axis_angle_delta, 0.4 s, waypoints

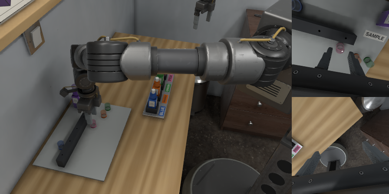R 541 -265 204, 0 0 -100, 0 -100 0, 110. L 539 478 64, 0 0 -100, 54 -84 0, 41. Base. Camera -69 847 815, 48 -55 -68, -73 -68 3

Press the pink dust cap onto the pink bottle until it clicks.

right position: 0.0 -0.1 0.0
left position: 0.0 0.0 -3.5; rotation: 0.56 0.08 0.82 0.4
base: 0.0 0.0 0.0
